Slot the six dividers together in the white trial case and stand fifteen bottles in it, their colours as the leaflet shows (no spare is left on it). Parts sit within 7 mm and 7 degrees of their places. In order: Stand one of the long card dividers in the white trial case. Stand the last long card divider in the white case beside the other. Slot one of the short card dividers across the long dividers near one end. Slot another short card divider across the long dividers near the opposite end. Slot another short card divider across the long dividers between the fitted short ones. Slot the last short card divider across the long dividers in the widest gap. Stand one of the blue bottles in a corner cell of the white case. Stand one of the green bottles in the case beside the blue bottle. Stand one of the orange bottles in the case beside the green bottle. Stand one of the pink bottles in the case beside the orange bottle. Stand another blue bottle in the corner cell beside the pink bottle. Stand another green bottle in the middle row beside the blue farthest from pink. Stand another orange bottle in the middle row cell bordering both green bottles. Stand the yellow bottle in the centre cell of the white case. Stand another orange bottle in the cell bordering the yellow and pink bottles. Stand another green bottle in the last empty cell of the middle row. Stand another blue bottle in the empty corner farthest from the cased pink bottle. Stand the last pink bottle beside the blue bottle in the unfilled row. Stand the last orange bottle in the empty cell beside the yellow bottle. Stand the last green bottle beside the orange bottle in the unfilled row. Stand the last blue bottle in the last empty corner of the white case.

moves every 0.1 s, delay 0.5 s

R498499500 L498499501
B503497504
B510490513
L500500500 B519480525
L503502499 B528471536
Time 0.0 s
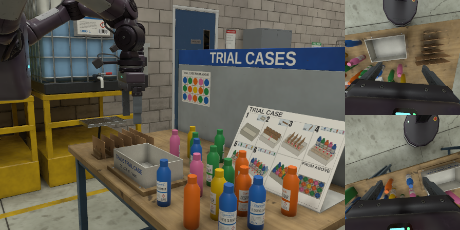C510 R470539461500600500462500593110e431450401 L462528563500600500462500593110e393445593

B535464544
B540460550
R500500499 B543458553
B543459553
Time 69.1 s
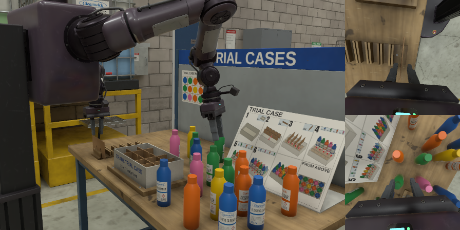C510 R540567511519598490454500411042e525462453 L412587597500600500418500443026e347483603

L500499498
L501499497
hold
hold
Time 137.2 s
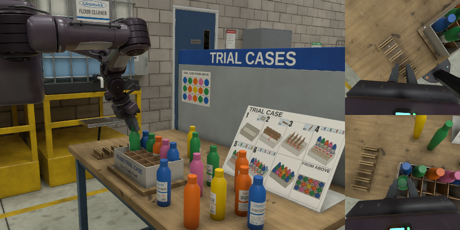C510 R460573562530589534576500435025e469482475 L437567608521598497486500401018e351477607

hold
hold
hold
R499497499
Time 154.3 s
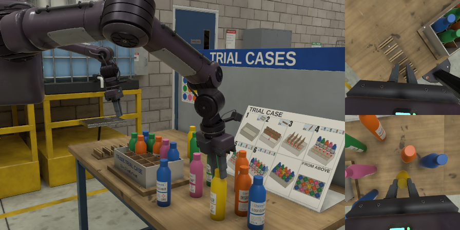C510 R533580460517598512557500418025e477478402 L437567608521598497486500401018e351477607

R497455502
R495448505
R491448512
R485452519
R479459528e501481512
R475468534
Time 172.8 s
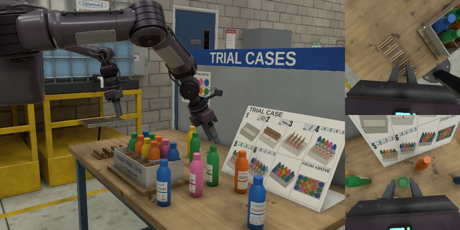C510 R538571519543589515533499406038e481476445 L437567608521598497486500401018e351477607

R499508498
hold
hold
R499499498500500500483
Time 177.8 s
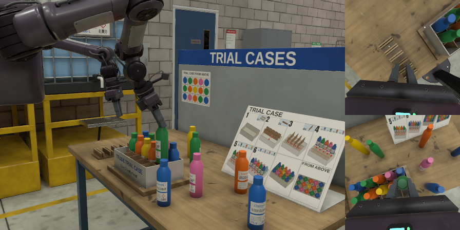C510 R491558518543589515533500406025e478461445 L437567608521598497486500401018e351477607

hold
hold
R499498498
hold
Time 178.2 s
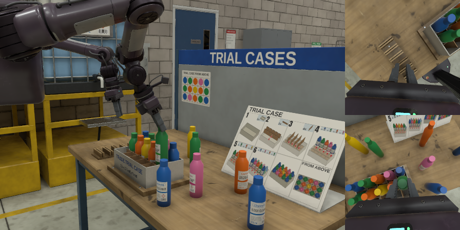C510 R491561518543589515533500406025e479463445 L437567608521598497486500401018e351477607

hold
R499508498
R499518498
R499526499e502514508
R499529499e501515511
R499526498
R499520498
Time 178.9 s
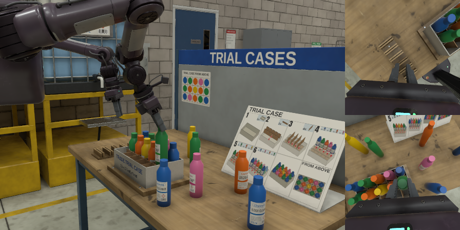C510 R491561518543589515533500406025e479463445 L437567608521598497486500401018e351477607

R500512498
R499508498500500500513
R499503499
hold
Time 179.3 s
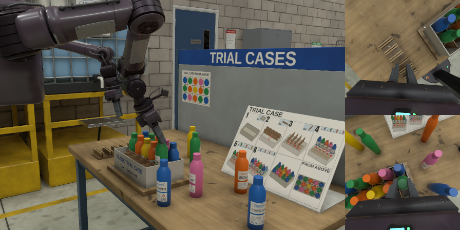C510 R490573518543589515533500406025e480469449 L437567608521598497486500401018e351477607

hold
hold
hold
R499497498
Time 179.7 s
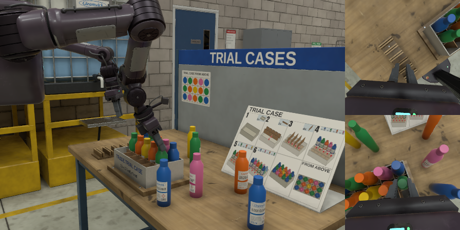C510 R491579518543589515533500406025e480473450 L437567608521598497486500401018e351477607

R499485498
R501474497500498501500
R512474486500494502500
R523480474499490503500
R530488466498489504500e501489453
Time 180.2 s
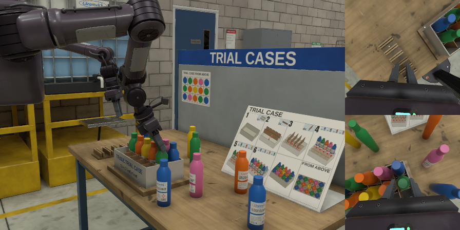C510 R490579518543589515533500406038e480473450 L437567608521598497486500401018e351477607

R533495462498489503500e500500451
R534498463499489503500e499511451
R534499463499489503500e497517455
R534498462498489503500e494512462
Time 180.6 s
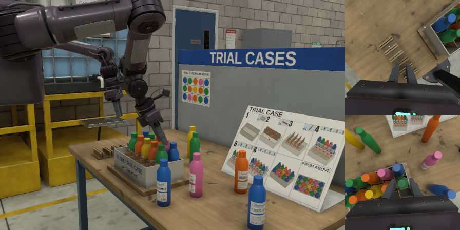C510 R493570516541590517537500407038e480468443 L437567608521598497486500401018e351477607

R533498462498490503500e493506472
R534497463498490502500e494509477
R534498462497489502500
R533499462497489502500
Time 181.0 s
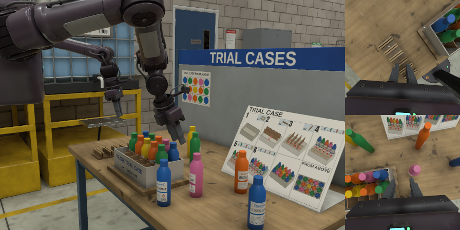C510 R507567501533592521553500415038e480467421 L437566608521598497486500401018e351477607

R533498463498489502500
R534497463498490502500
R534497462497490502500e504506507
R533497462496489502500e506507512
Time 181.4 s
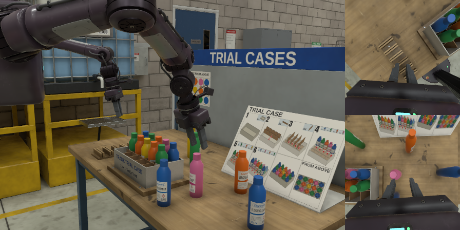C510 R523566485526594523566500424038e477472405 L437567608521598497486500401018e351477607

R532499463497489502500e508508517
R531503466497489501500
R526509470496490501500
R515513482497493501500e510516527
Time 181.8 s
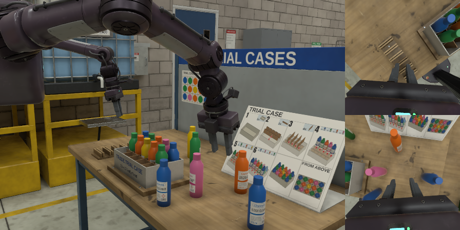C510 R538566468518596523577501436038e476472402 L437567608521598497486500401018e351477607

R504514494499496500500e505516515
R499509498
hold
R498499499
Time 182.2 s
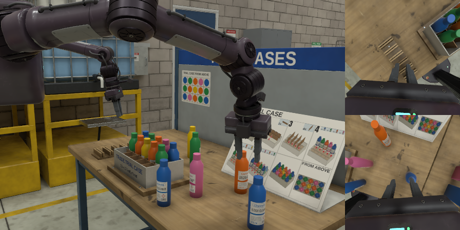C510 R553566452511597521587501450038e479476408 L437566608521598497486500401018e351477607

hold
hold
hold
R498499501
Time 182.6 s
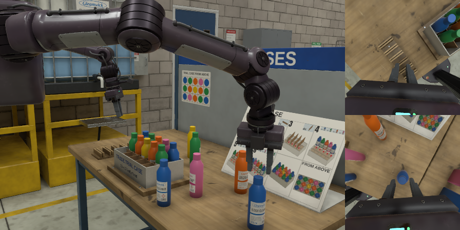C510 R558572447509598519590500457038e481480414 L437567608521598497486500401018e351477607

hold
R498499500
hold
hold
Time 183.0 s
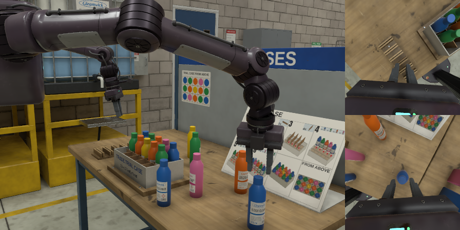C510 R558572447509598519590500457038e481480414 L437566608521598497486500401018e351477607

R498509500
R497518499
R498519499
R499515499
R498508499
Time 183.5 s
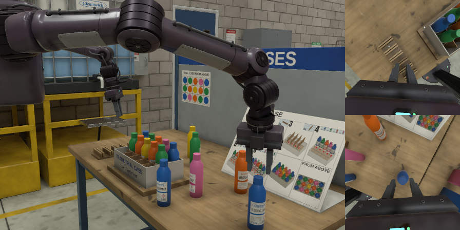C510 R558572448509598519590500457038e481480414 L437567608521598497486500401018e351477607

R498502499
hold
R498499500500499500483
hold
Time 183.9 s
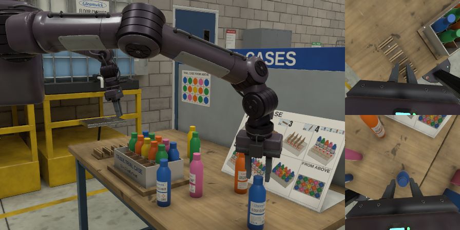C510 R558578448509598519590500457038e481484415 L437567608521598497486500401018e351477607

R498499499
hold
hold
hold
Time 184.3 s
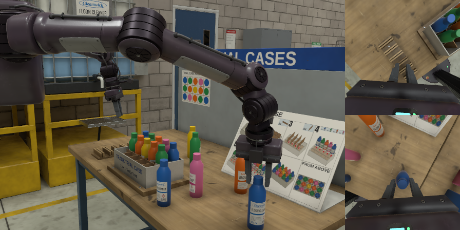C510 R558581448509598519590500457038e481485415 L437567608521598497486500401018e351477607

R498496500
R497485501500501500495
R494472504
R483465515500500500500
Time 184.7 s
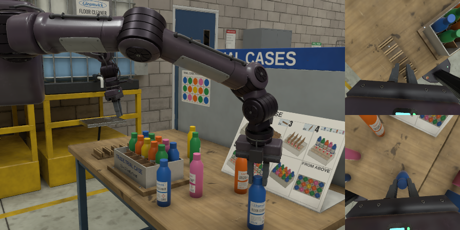C510 R558581448509598519590500457025e482485416 L437567608521598497486500401018e351477607

R472466525
R467468529
R467470531
R467471532
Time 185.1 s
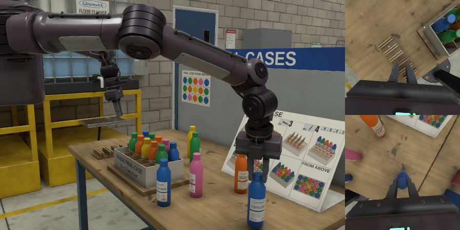C510 R557577448509598519590500457025e481484415 L437567608520598497486500401018e351477607

R467471531
R467471531
R467471531
R467471531
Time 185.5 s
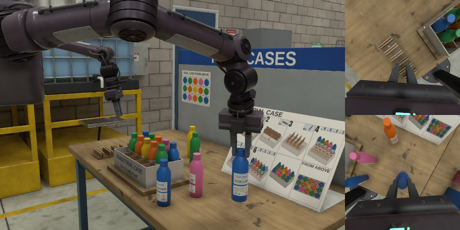C510 R546562459509598519590500457025e478475407 L437566608521598497486500401018e351477607

R467471531e501485512
R467474532e500479516
R466477533e500480519
R464481533e500481521
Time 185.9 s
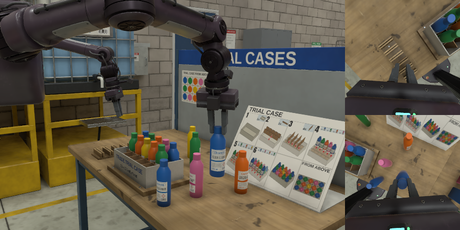C510 R531550473509598519590500457025e477470404 L437567608521598497486500401018e351477607

R463483534e500481524
R463486535e501486526
R463490535e501489529
R463494535e502493531
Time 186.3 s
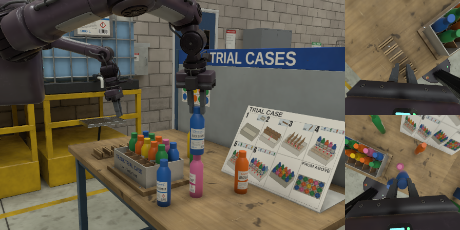C510 R517538488509598519590500457025e476463408 L437567608521598497486500401018e351477607

R462497536e502496534
R462501536e501498536
R463504535e499499538
R463507534
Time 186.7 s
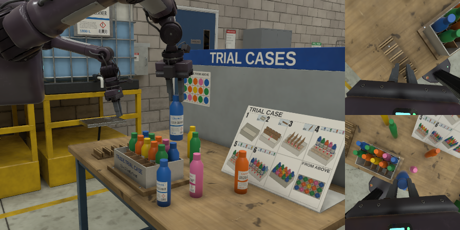C510 R500532503509598518590500457025e476455417 L437567608521598497486500401018e351477607

R463509534
R463510534
R463509535
R463510535
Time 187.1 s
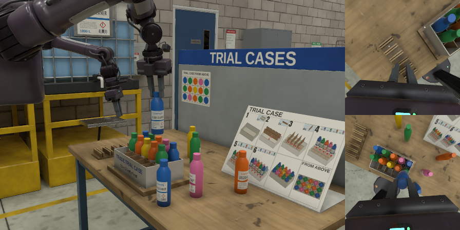C510 R484532520509598518590500457025e476453431 L437567608521598497486500401018e351477607

R464511533
R466514531
R471517527
R483518515
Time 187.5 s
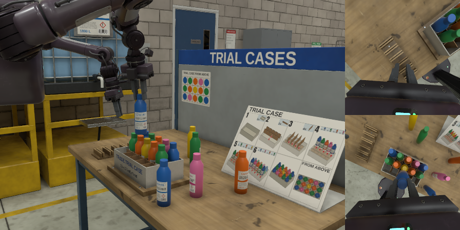C510 R467536536509598519590500457025e474454449 L437567608521598497486500401018e351477607

R494515503
R499508498
R500502497
hold
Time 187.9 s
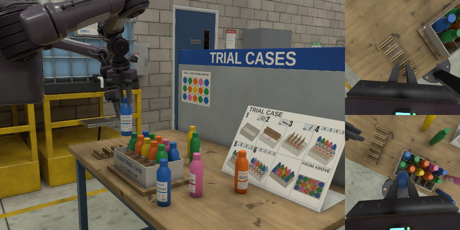C510 R452542552509598518590500457025e468457468 L437567608521598497486500401018e351477607

hold
hold
hold
R500498497
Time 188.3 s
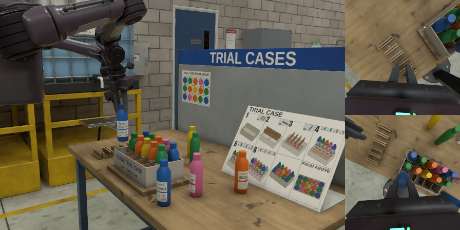C510 R449548554509598519590500457025e466461473 L437567608521598497486500401018e352477607

hold
R500498497
hold
hold
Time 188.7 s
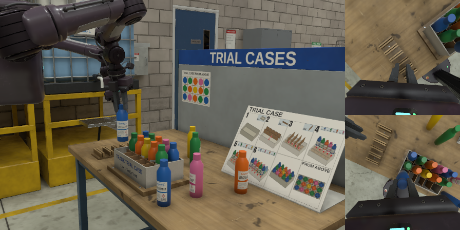C510 R449548555509598519590500457025e466461473 L437567608521598497486500401018e351477607

hold
R500509498e498502504
R500518498500500499500
R500519498
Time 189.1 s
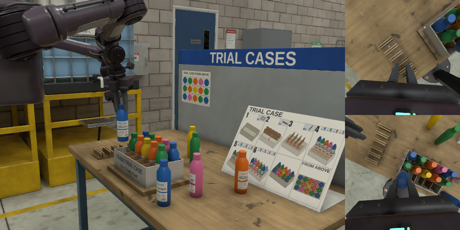C510 R449548554509598519590500457025e466461473 L437567608521598497486500401018e352477607

R499516498
R499513498
R499510498
R499508498
R500507498
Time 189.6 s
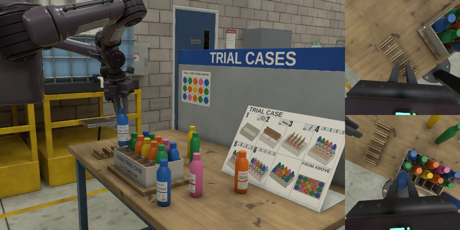C510 R449555554509598519590499457025e466463474 L437567608521598497486500401018e351477607

hold
R499500498
hold
hold
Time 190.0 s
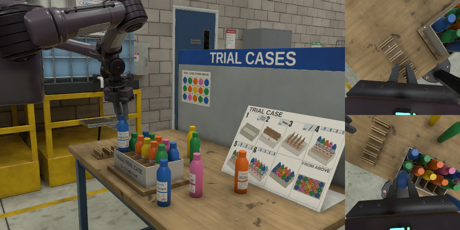C510 R449560554509598519590500457025e466466475 L437567608521598497486500401018e351477607

R500512498
R500527498
R499534499
R499533499
R499524498
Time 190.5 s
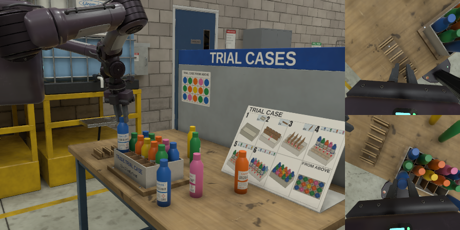C510 R449561554509598519590500457025e466467475 L437567608521598497486500401018e351477607

R500514498501500500513
R499505498
R499500498500500500500
hold
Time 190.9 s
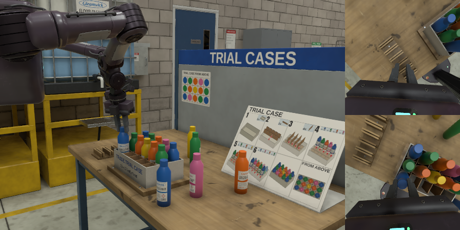C510 R449574554509598518590500457025e466473477 L437567608521598497486500401018e352477607

hold
hold
R500496499
R500484498500501500500
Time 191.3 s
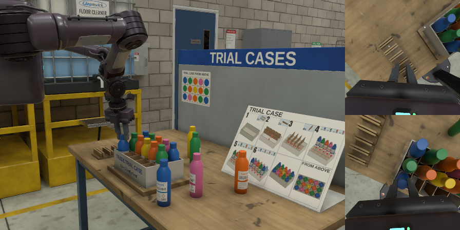C510 R449580554509598519590500457025e466478478 L437567608521598497486500401018e351477607

R502473496500502500500
R514474486500505500500
R528480475500507500500
R537488468500508500500
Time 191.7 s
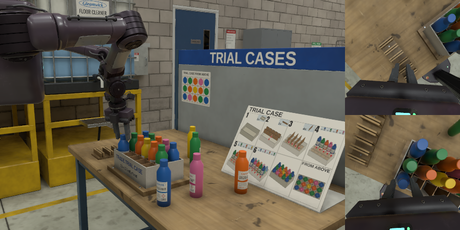C510 R449579554509598519590500457038e466478479 L437567608521598497486500401018e352477607

R540495465500508500500e516493468
R541498465500508500500
R540497466500508500500
R539497466500508500500
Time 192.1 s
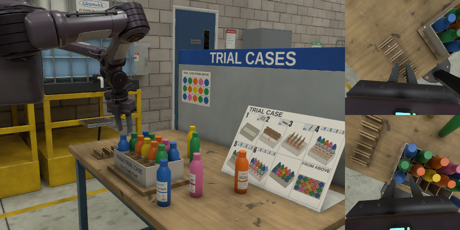C510 R454570550510598518588500452038e468472475 L437567608521598497486500401018e352477607

R539497465500508500500
R540497465500507500500
R541498465500507500500
R540498465500508500500e502497475
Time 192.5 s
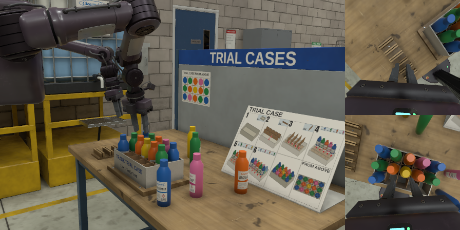C510 R472567536512598517581500442038e476469459 L437567608521598497486500401018e352477607

R540497465500508500500
R540497466500508500500
R539499466500508500500
R537503467500508500500
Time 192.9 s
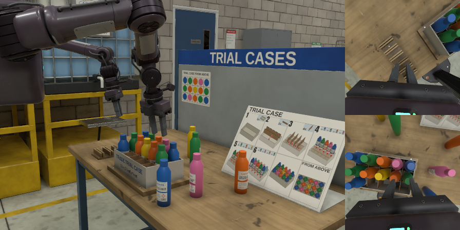C510 R490566521514598516574500433038e481468443 L437567608521598497486500401018e351477607

R532508471500508499500
R519513482500506499500
R506514493500503500500
R500509499
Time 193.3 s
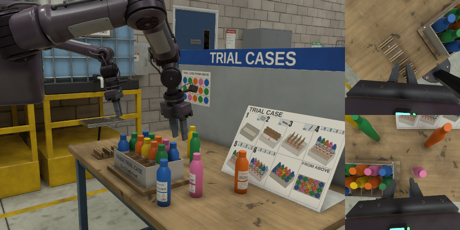C510 R508566506515598514565501424038e481468431 L437567608521598497486500401018e351477607

hold
hold
hold
R499509498
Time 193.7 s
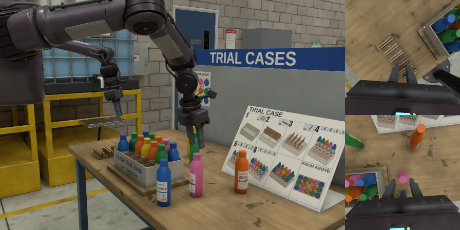C510 R520570496517598512557500418038e482470425 L437567608521598497486500401018e351477607

R499519498
R499520498
R499515499
R499508499
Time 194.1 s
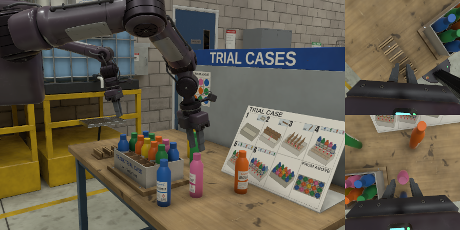C510 R520572497517598512557500418038e482472425 L437567608521598497486500401018e351477607

R499502499
hold
R499499498500500500483
hold
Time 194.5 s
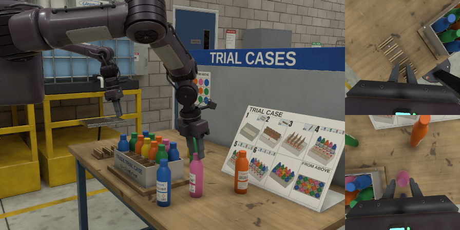C510 R520579496517598512557500418038e482475426 L437567608521598497486500401018e351477607

hold
hold
hold
hold
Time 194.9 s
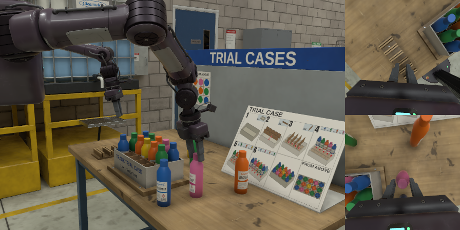C510 R520580496517598512557500418038e483476427 L437567608521598497486500401018e351477607

R499497499500500500495
R499485499e499490503
R499469500
R499455499
R497449499
R495446502
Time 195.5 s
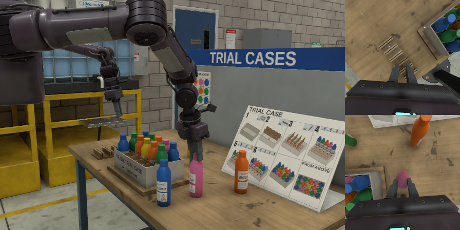C510 R520580496517598512557500418025e483476427 L437567608521598497486500401018e351477607

R490448506
R482453512
R474459519e494479512
R466469524e495482518
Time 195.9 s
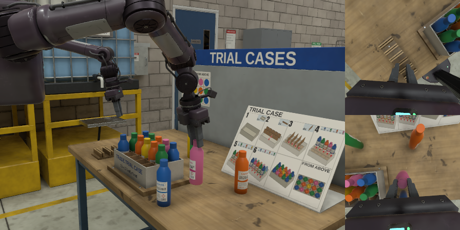C510 R520566496517598512557500418025e481470425 L437567608521598497486500401018e351477607

R461479527e496488522
R458486529e496490526
R458490530e493485530
R458495530e492487532
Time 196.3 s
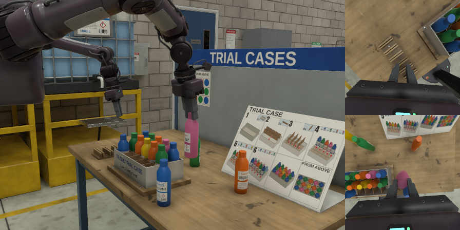C510 R512542502517598512557500418025e478457425 L437567608521598497486500401018e351477607

R457499530e493494534
R457502530e494500535
R457505529e493502537
R458508529e490504539
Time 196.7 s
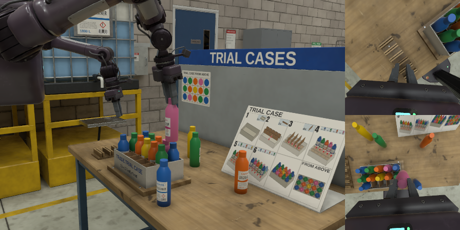C510 R496535514517598511557500418025e476453432 L437567608521598497486500401018e351477607

R459510529e488505539
R462515526
R467519522
R480520513
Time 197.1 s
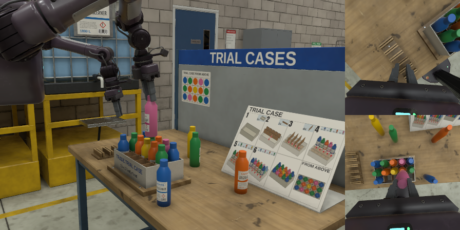C510 R477536528517598511557500418025e473449446 L437567608521598497486500401018e351477607

R493516503
R499509498
R500502497
hold
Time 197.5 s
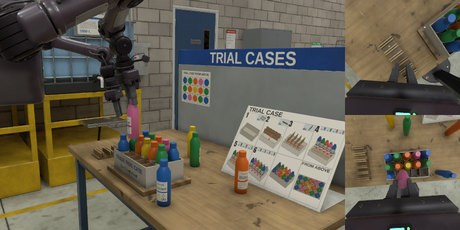C510 R460542541517598511557500418025e468451462 L437567608521598497486500401018e351477607

hold
R498508498
R498517498
R499519498
